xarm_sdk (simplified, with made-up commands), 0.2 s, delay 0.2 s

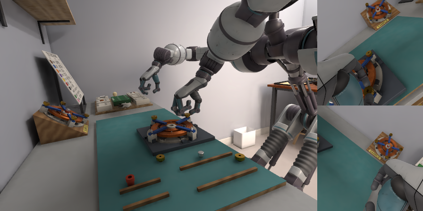R 640 -386 122, 0 1 -100, 99 16 0, 17, tips 24 32 133, 26 85 135, 9 55 92. L 583 -35 68, -1 2 -100, -100 8 1, 8, tips 23 -38 133, 26 -78 135, 9 -54 82. Base. Camera 923 626 313, -30 -92 -25, -94 33 -9
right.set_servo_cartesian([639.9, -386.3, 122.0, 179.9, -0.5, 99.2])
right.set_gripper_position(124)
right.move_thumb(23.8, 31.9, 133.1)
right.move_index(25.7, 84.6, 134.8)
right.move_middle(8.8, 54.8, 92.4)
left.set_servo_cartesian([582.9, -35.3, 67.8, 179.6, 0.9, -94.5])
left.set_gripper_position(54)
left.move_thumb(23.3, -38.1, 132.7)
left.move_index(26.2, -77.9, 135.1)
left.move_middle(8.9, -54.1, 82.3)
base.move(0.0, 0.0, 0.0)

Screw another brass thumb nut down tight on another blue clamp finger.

right.set_servo_cartesian([640.6, -386.3, 121.4, 180.0, -0.4, 99.2])
right.set_gripper_position(125)
right.move_thumb(23.1, 31.5, 133.2)
right.move_index(25.4, 85.0, 134.7)
right.move_middle(8.8, 54.8, 91.8)
left.set_servo_cartesian([583.0, -36.6, 66.6, 179.4, 0.0, -136.2])
left.set_gripper_position(0)
left.move_thumb(25.7, -50.8, 127.4)
left.move_index(28.2, -65.9, 128.9)
left.move_middle(8.9, -56.2, 78.3)
base.move(-0.1, -0.2, 0.0)
